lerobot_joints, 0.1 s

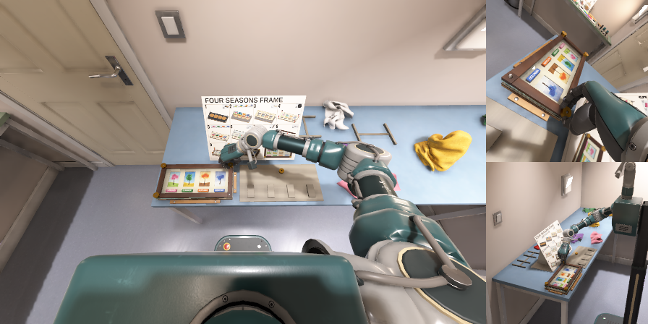R joints 54 29 -86 89 81 -45 -40, 452 52 832, 1 -1 -100, -2 100 -1, 14, tips 8 33 123, 24 59 124, 6 66 125, -10 41 57, -22 41 52. Torso joints 793. Base. Head 0 62. Camera 117 -4 1495, 47 0 -88, 0 -100 0
{"j1.pos": 54.2, "j2.pos": 29.2, "j3.pos": -86.1, "j4.pos": 89.2, "j5.pos": 81.3, "j6.pos": -45.4, "j7.pos": -40.3, "grip.pos": 15, "thumb_x.pos": 7.7, "thumb_y.pos": 33.0, "thumb_z.pos": 122.9, "index_x.pos": 24.1, "index_y.pos": 58.6, "index_z.pos": 123.8, "middle_x.pos": 6.2, "middle_y.pos": 65.9, "middle_z.pos": 124.9, "ring_x.pos": -9.6, "ring_y.pos": 41.1, "ring_z.pos": 57.2, "little_x.pos": -21.5, "little_y.pos": 41.3, "little_z.pos": 51.5, "t1.pos": 792.6, "forward.pos": 0.0, "left.pos": 0.0, "turn_left.pos": 0.0, "pan.pos": 0.0, "tilt.pos": 61.9}

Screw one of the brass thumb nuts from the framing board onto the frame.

{"j1.pos": 50.4, "j2.pos": 31.5, "j3.pos": -84.6, "j4.pos": 96.2, "j5.pos": 58.5, "j6.pos": -41.7, "j7.pos": -7.2, "grip.pos": 0, "thumb_x.pos": 24.7, "thumb_y.pos": 50.1, "thumb_z.pos": 117.9, "index_x.pos": 22.1, "index_y.pos": 58.6, "index_z.pos": 123.8, "middle_x.pos": 5.2, "middle_y.pos": 56.9, "middle_z.pos": 121.8, "ring_x.pos": -10.5, "ring_y.pos": 41.8, "ring_z.pos": 56.7, "little_x.pos": -21.3, "little_y.pos": 41.4, "little_z.pos": 51.1, "t1.pos": 792.5, "forward.pos": -0.1, "left.pos": 0.1, "turn_left.pos": 0.0, "pan.pos": 0.0, "tilt.pos": 61.9}
